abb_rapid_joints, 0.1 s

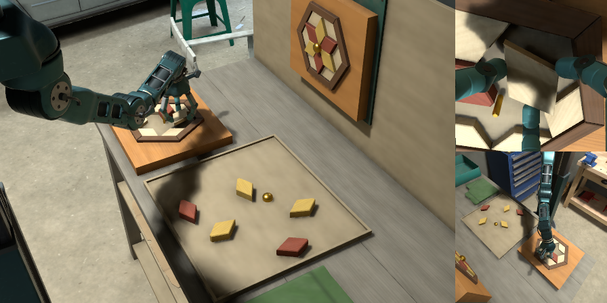R joints -40 44 54 23 -65 142, 502 409 61, 0 0 -100, -27 -96 0, 50, tips 0 -33 152, 30 17 152, -29 17 152. Torso joints 695. Base. Camera 43 -1060 1098, 31 72 -62, 90 -43 -6
MoveAbsJ [-40.4,44.2,54.0,23.1,-65.2,142.3], vmax, fine, tool0;
g_MoveTo 50.2;
Set_thumb [0.0,-32.6,152.1];
Set_index [29.6,17.1,152.3];
Set_middle [-29.0,16.7,152.0];
Set_torso [695.4];
Set_base [0.0,0.0,0.0];

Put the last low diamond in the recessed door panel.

MoveAbsJ [-40.6,44.8,51.0,23.3,-63.2,141.0], vmax, fine, tool0;
g_MoveTo 35.6;
Set_thumb [0.0,-25.1,149.9];
Set_index [18.3,10.5,148.8];
Set_middle [-18.1,12.8,148.9];
